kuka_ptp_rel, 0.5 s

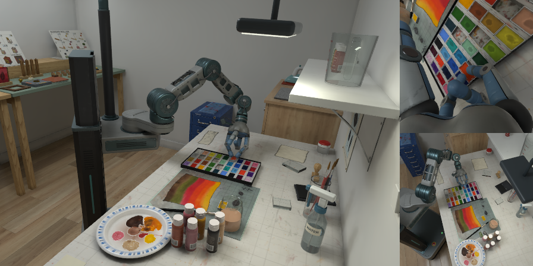R joints 53 -65 50 89 54 59 -78, 493 -234 38, -34 -51 -79, 56 56 -61, 84, tips 0 -126 136, 13 0 159, 0 -23 98, -14 0 159. Torso joints 522. Base. Camera -73 -1317 629, 31 87 -38, 95 -31 6

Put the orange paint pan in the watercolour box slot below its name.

PTP_REL {A1 1.86, A2 -2.64, A3 0.84, A4 -0.84, A5 -0.04, A6 0.48, A7 0.64}
GRIP(84.0)
SET_index({index_x 8.1, index_y 0.0, index_z 3.2})
SET_ring({ring_x -5.8, ring_y 0.0, ring_z 3.0})
